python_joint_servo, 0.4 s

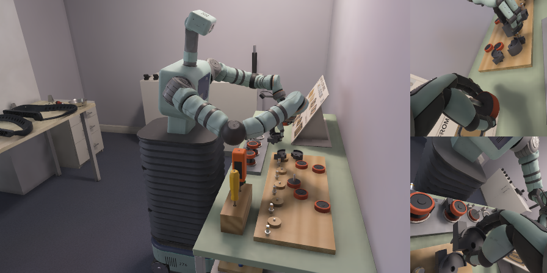R joints 65 40 -41 86 143 -120 -34, 468 -108 126, 1 0 -100, -64 77 0, 34, tips 12 14 104, 21 61 105, 5 61 105. L joints 58 53 -46 117 78 -83 56, 491 103 122, 1 0 -100, -79 61 -1, 43, tips 13 -10 104, 20 -66 105, 5 -66 106. Torso joints 226. Base. Camera 542 -1339 661, -29 87 -40, 96 29 -5
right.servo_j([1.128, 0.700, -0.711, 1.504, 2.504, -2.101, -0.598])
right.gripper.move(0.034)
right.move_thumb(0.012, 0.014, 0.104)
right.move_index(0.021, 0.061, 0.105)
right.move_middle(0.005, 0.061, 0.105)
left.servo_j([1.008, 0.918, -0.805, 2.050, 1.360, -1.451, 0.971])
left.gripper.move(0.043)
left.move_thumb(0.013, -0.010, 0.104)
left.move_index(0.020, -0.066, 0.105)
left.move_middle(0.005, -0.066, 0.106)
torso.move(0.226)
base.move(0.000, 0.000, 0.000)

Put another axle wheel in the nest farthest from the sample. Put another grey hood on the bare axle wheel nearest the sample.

right.servo_j([1.111, 0.597, -0.757, 1.693, 2.414, -2.019, -0.457])
right.gripper.move(0.019)
right.move_thumb(0.014, 0.035, 0.099)
right.move_index(0.019, 0.049, 0.102)
right.move_middle(0.005, 0.051, 0.102)
left.servo_j([0.714, 1.300, -0.623, 2.281, 1.477, -1.212, 0.717])
left.gripper.move(0.028)
left.move_thumb(0.014, -0.032, 0.100)
left.move_index(0.019, -0.056, 0.103)
left.move_middle(0.005, -0.055, 0.103)
